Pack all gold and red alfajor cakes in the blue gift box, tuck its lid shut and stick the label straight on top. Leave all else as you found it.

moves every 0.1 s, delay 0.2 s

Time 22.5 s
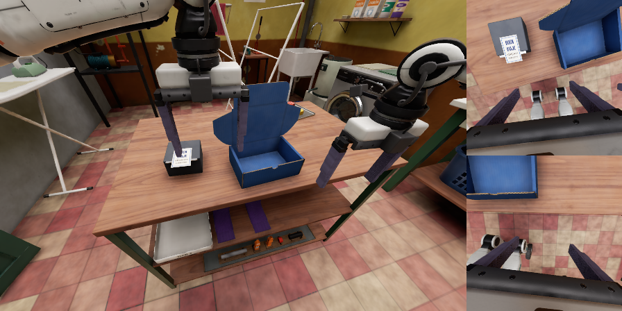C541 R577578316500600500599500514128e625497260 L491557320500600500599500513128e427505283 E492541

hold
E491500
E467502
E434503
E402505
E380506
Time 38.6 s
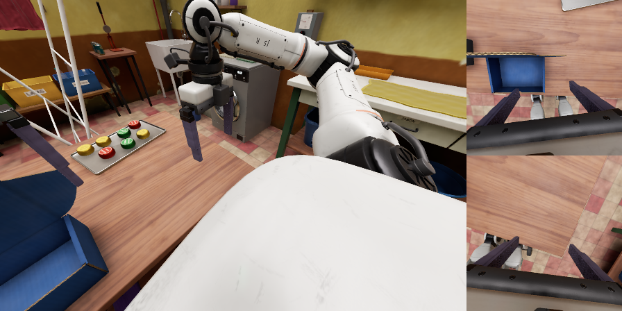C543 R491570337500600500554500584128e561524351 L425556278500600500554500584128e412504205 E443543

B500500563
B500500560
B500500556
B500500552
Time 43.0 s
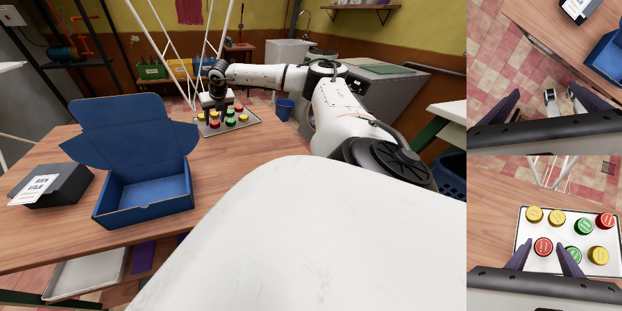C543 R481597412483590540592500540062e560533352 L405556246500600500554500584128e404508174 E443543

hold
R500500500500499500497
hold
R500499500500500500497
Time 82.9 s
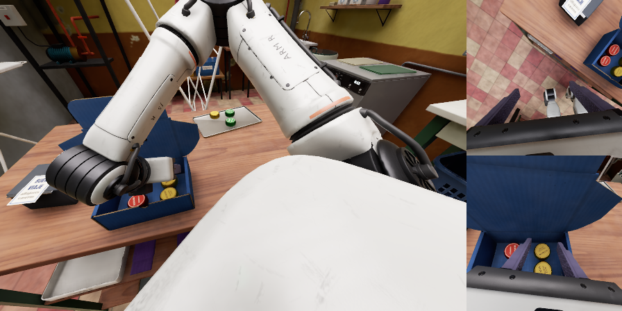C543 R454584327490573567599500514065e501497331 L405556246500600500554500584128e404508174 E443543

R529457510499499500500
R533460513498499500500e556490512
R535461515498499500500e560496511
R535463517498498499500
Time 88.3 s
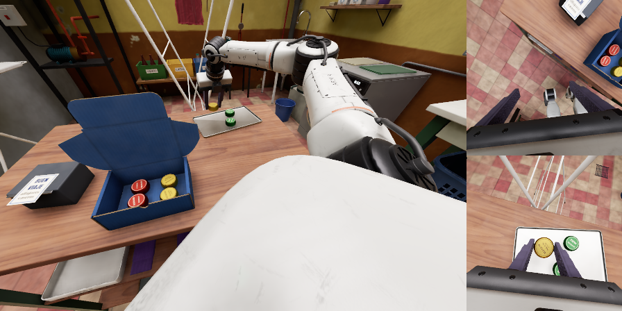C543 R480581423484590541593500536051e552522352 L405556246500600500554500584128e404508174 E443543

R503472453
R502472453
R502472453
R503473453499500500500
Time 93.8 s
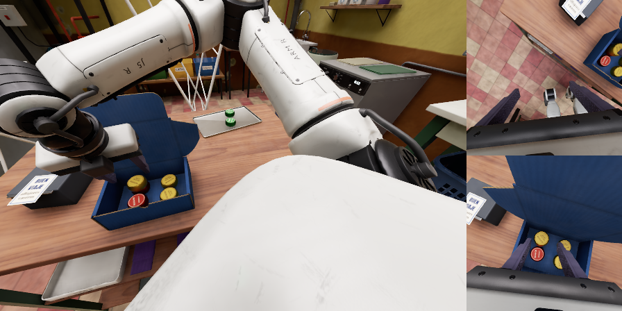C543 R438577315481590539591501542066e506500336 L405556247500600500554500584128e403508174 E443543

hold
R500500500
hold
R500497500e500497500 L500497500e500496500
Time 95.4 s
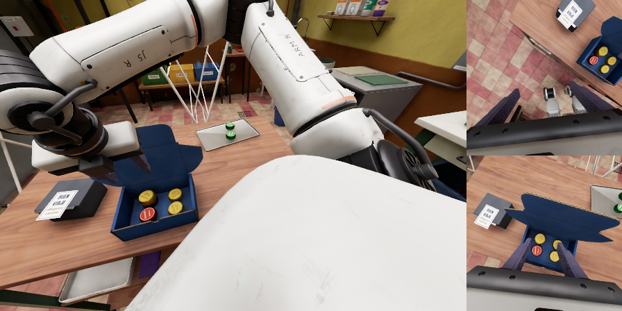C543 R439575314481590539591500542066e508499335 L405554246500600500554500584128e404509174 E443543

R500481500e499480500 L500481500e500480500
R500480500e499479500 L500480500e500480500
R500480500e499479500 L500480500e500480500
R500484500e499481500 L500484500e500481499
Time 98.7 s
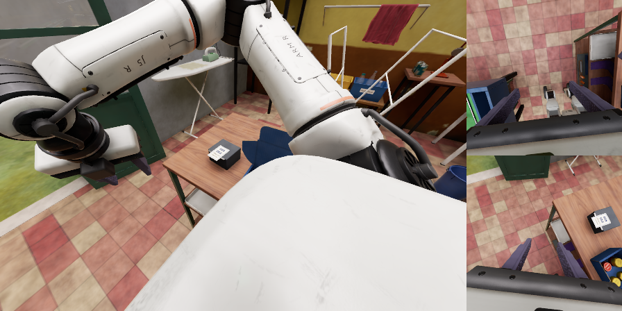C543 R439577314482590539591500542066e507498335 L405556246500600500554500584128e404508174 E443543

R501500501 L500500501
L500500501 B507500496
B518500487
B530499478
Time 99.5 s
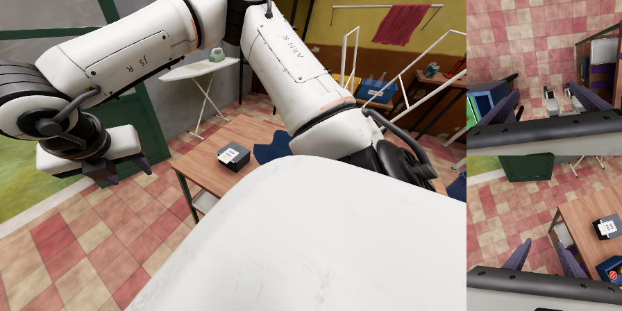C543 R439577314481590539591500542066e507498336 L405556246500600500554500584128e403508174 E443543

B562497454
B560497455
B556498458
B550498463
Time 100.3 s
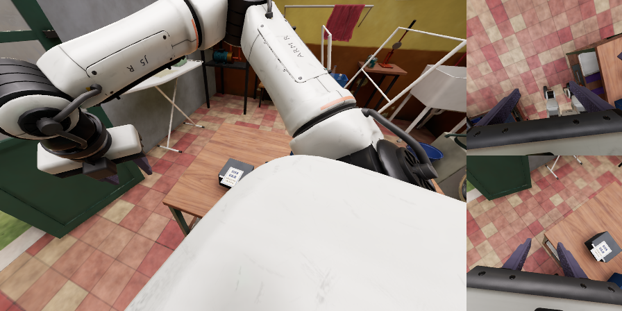C543 R440577314482590539591500542066e508498335 L406556247500600500554500584128e404508174 E443543

B499500495
B496500490
B495500481
B494500472
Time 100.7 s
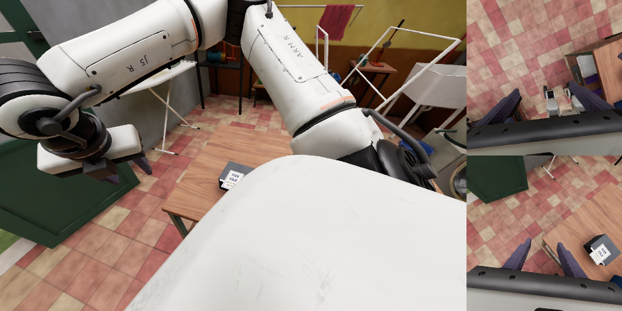C543 R439577314482590539591500542066e507498336 L405556247500600500554500584128e404508174 E443543

B492500464
L501500500 B490501457
B489501450
B488501444
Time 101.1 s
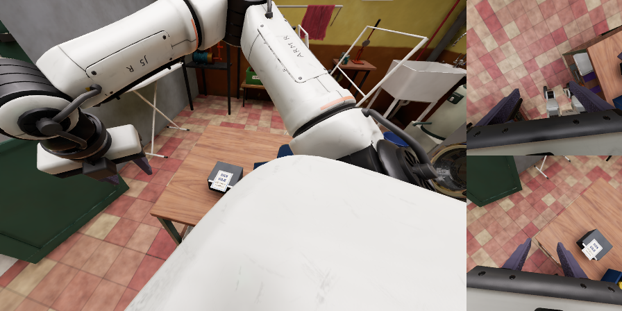C543 R439577314482590539591500542066e507498336 L405556247500600500554500584128e404508174 E443543

R501500501 L500500501 B486501438
B485501433
B484501429
B483501426
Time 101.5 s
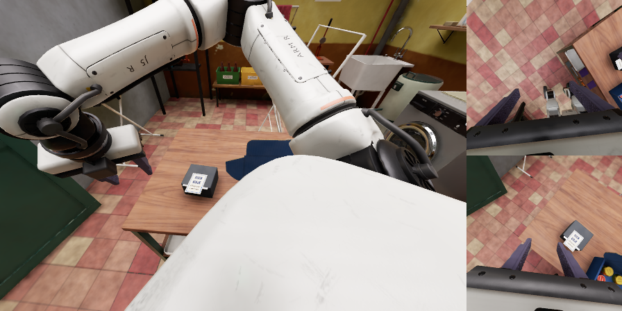C543 R440577314482590539591500542066e508498336 L405556247500600500554500584128e404508174 E443543

B482501423
B481501421
B481501420
B482501420
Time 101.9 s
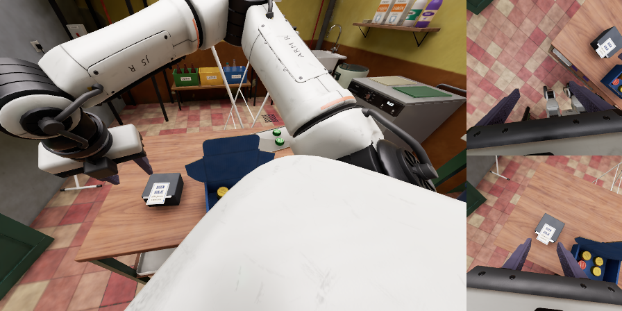C543 R440577315481590539591500542066e508498336 L405556247500600500554500584128e404508174 E443543

L500500500 B482502421
B482502422
L500500500 B482501424
B483501427
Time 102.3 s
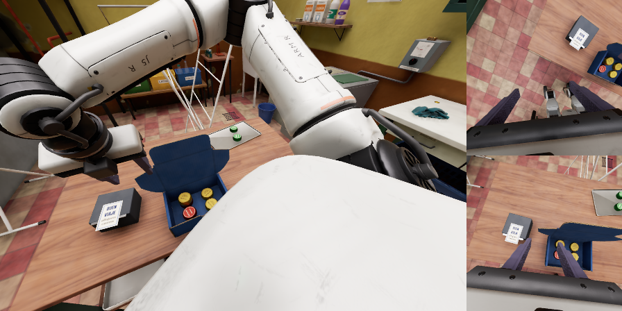C543 R440577314481590539591500542066e508498336 L405556247500600500554500584128e404508174 E443543

B484501432
B486501437
B487501442
B488501447
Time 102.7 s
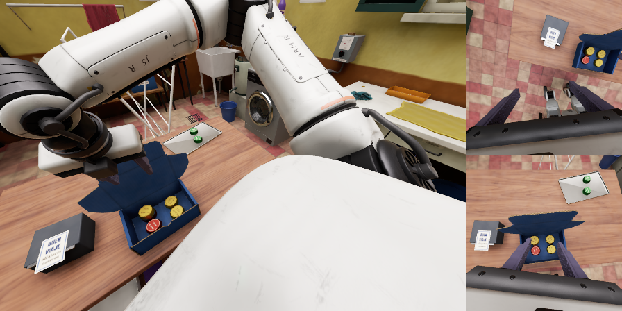C543 R440577314481590539591501542066e508498336 L405556247500600500554500584128e403508174 E443543

L500500499 B489500454
R499500499 B491500461
B493500469
B495500477
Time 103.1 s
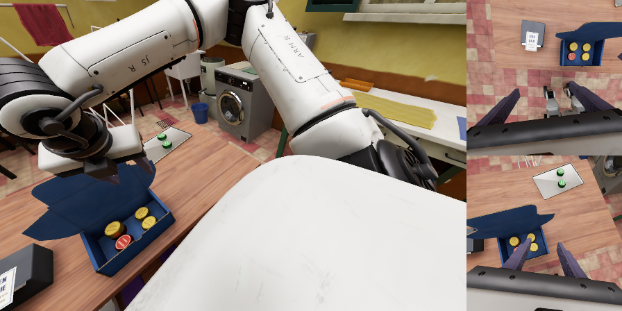C543 R440577315481590539591500542066e508498336 L405556247500600500554500584128e403508174 E443543

B496500485
R499500500 L499500499 B498500493
hold
hold
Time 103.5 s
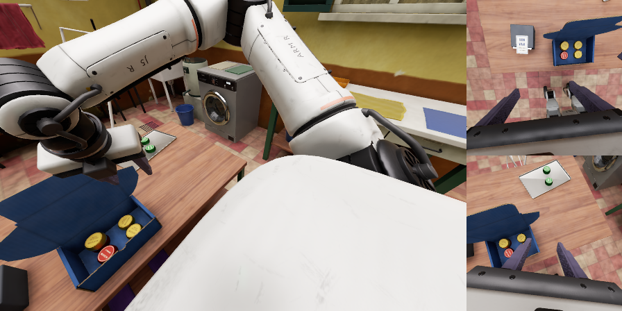C543 R439577314481590539591500542066e507498336 L405556247500600500554500584128e404508174 E443543

hold
L501500500
hold
hold
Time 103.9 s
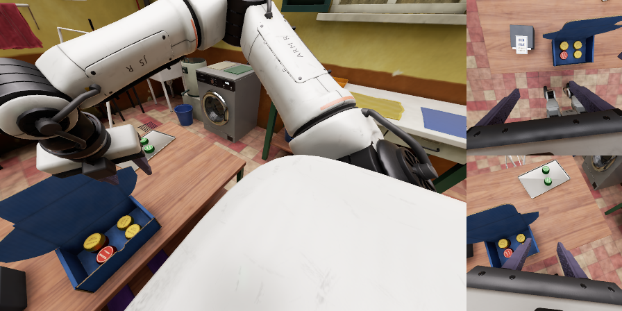C543 R439577314482590539591500542066e507498336 L405556247500600500554500584128e404508174 E443543

hold
E510500
E534500
E566500
E598500
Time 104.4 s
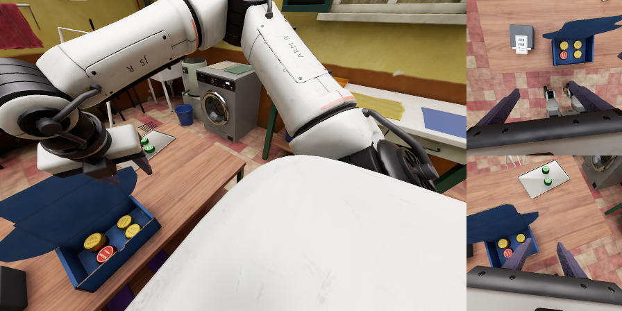C543 R440577315482590539591500542066e508498336 L405556247500600500555500584128e403508175 E443543

E623500
E638500
E640500
E630500
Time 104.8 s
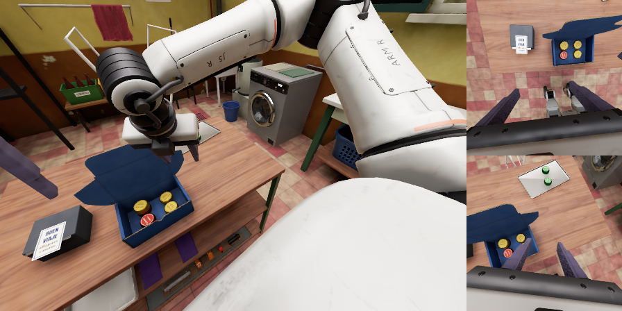C543 R475577332497590543600500506066e546498327 L419556282500600500581500558128e390508215 E464543

E608500
E576500
hold
hold
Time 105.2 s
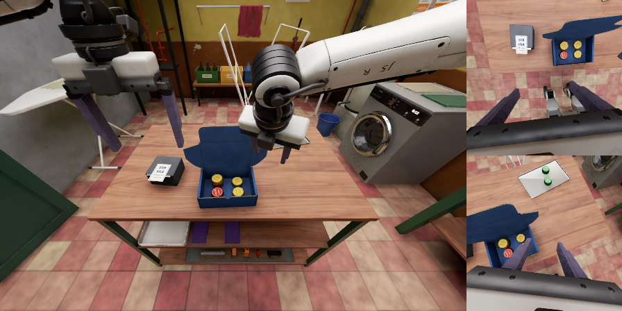C543 R537577331521590538587500450066e593498288 L462556320500600500600500504128e401508280 E498543

hold
hold
hold
hold
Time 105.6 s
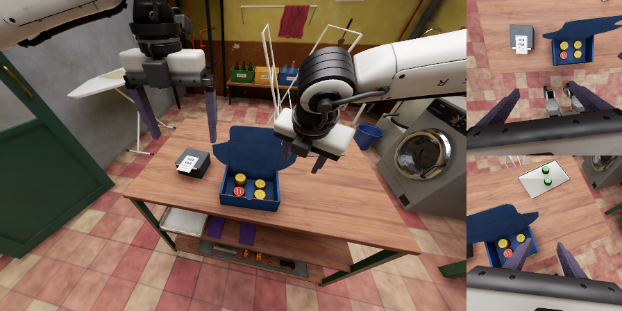C543 R551577325527590534579500438066e601498274 L475556325500600500599500490128e410508294 E506543

hold
R501501502500502501464 L500502502500498500460
R502503504499504502500 L501504505500495500460
R504505508498508503500 L502507509500491500460
R506506512498512505500 L503510512500487500460
R507507515498515506500 L504513515500485500460
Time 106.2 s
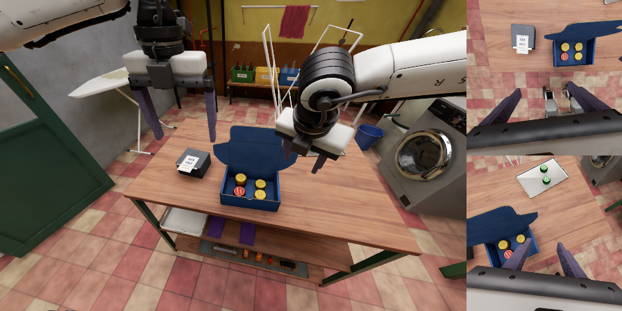C543 R552578327526591532576501434065e601499275 L476557327500600500600500495109e410509295 E506543

R508506517497516507500 L504514516500483500460
R508505519497516507500 L503514517500482500460
R508504521497515507500 L503513517500483500460
R509502524498515507500 L503514517500483500470
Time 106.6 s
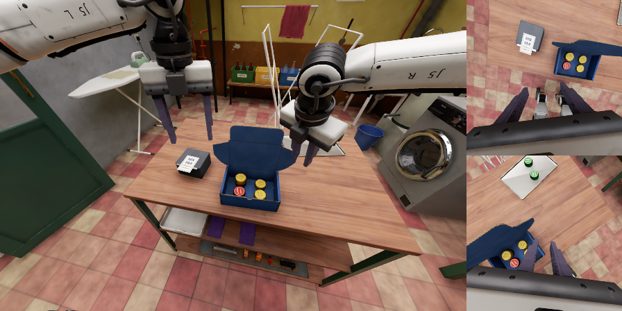C543 R555581334523595522558504419030e601503277 L477563333500600500598500520071e413510297 E506543

R510500526498516506500 L504514517501482500500
R510500526498516506500 L504514516501482500500
R509501525498516507500 L503514516500483500500
R508504521498516507500 L503514517500483500500
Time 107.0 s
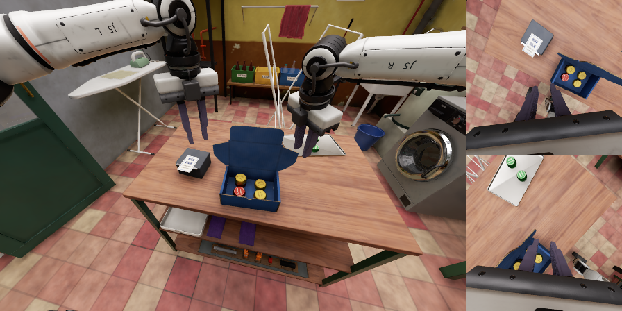C543 R559581344518598512536505407030e599508281 L479569341500600500589500546030e417513299 E506543

R507508515498516506500 L503513517501483500500
R505511511498516506500 L504514516501483500500e510503504
R503512509498516506500 L504514516501483500500e511503504
R502513506498514506500 L504513517500482500500e512505504
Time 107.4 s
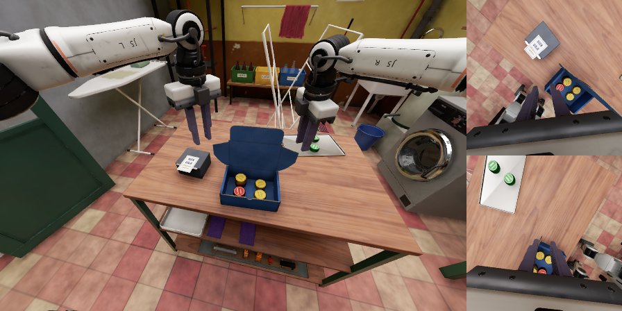C543 R563584353510599505511504401030e595513285 L480575348500600500574501568030e421515302 E506543

R502513504498513505500 L503514517500482499500
R502509503499510504500 L503514516500483500500
R500506501500506502500 L503514516501483500500
R500503500500502501500 L504514517501483500500
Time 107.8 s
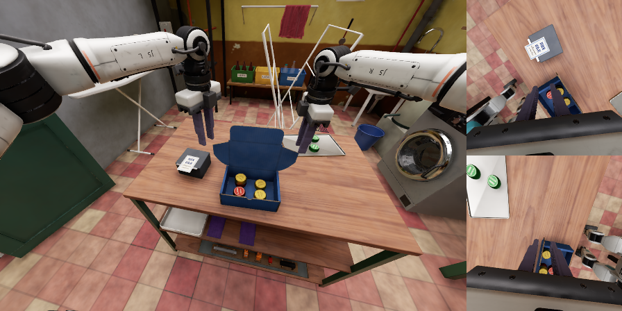C543 R564590355502600500489500401030e594518287 L482581356500600499552501585030e427518304 E506543

L504513516500483500500
L503512515500484500500
L503511514501486500500
L502508510501490500500
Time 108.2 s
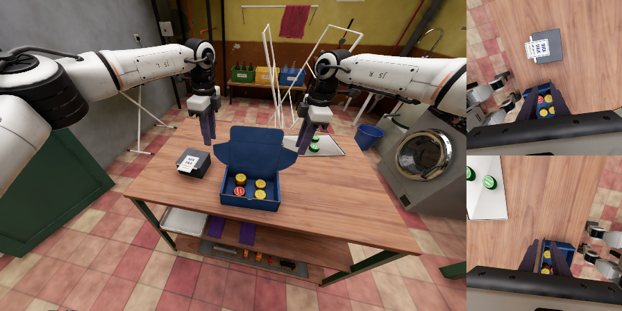C543 R563591355500600500486500401030e594519287 L483587363500600499528501596030e434521306 E506543

L501505506501494500500
L500502503
L500500501500499500500
L500500500
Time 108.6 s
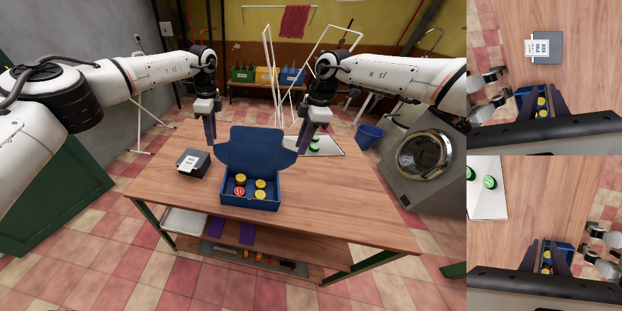C543 R564591355500600500486500401030e594519287 L484591367500600500514500599030e439524307 E506543

hold
R500501500 L501501500
R497505500500501500500 L504505500
R493510500 L508510500500501500500
R489514501 L511513499
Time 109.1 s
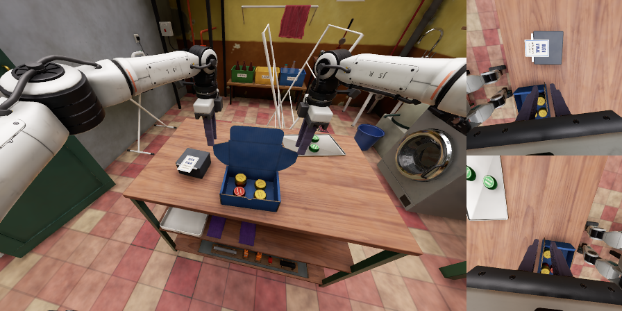C543 R564591355500600500486500401030e594519287 L484591367500600500514500599030e439524307 E506543

R487515501 L513514498
R488512501 L512513498501500500500
R491509502501500500500 L510510498
R495505501 L505505499
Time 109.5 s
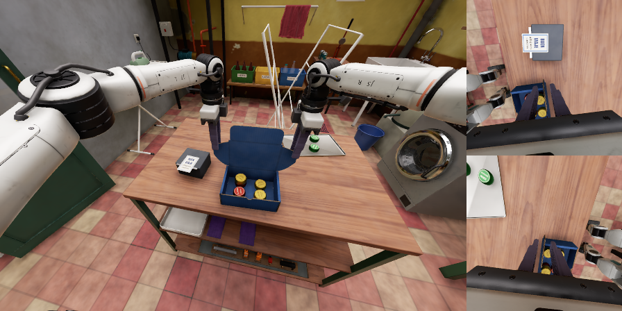C543 R559596355500600499485499401030e592522288 L489596366500600500515500599030e442527307 E506543

hold
R500500500 L500500500
R500500500500500500496 L500500500500500500496
hold
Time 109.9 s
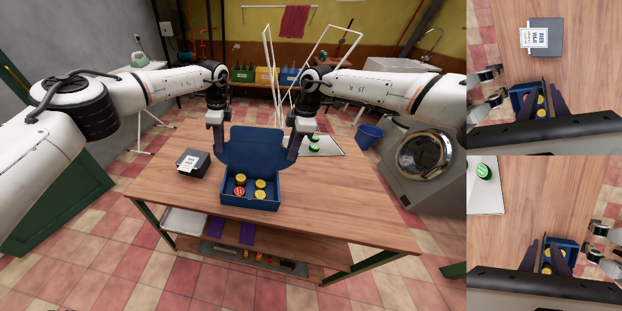C543 R557599356500600500485500401030e591523289 L491599366500600500515500599030e444528307 E506543

hold
L501500500
R500500501500500500496
L500501500500500500496
R500500500500500500496
